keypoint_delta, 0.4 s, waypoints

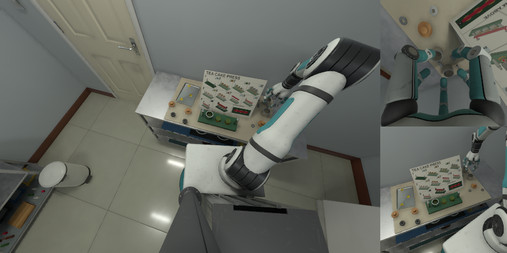R 555 723 511, -1 100 -1, 20 1 98, 66, tips 0 -41 147, 39 -13 146, 24 33 147, -24 33 147, -38 -13 147. Base. Camera 920, 0 91 40, 100 0 0

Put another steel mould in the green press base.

R573565595499502507509500495t500501500i500500500m500500500r501500500l500500500 B500500500
